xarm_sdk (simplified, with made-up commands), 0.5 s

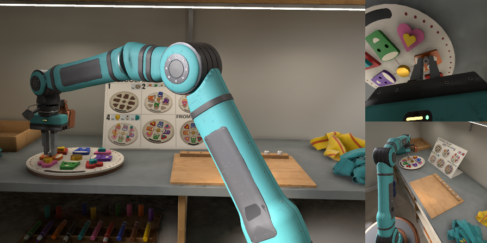R 233 845 49, 0 0 -100, -17 98 1, 15. Camera -779 -64 404, 90 39 -19, 40 -92 2
arm.set_servo_cartesian([232.6, 844.8, 48.9, 179.7, -0.2, -170.0])
arm.set_gripper_position(118)

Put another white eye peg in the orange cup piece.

arm.set_servo_cartesian([232.1, 844.9, 42.0, 179.9, 0.1, -170.0])
arm.set_gripper_position(180)
